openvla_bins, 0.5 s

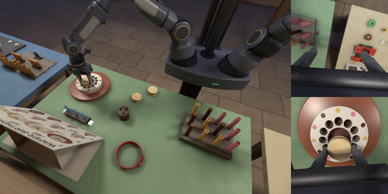R -342 -93 816, -3 63 78, 96 24 -15, 57. L 571 51 434, -3 62 78, 96 24 -16, 110. Base. Camera 659, 3 -62 -78

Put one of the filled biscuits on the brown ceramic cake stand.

132 120 137 128 128 128 127 128 128 128 128 128 128 255 128 128 128
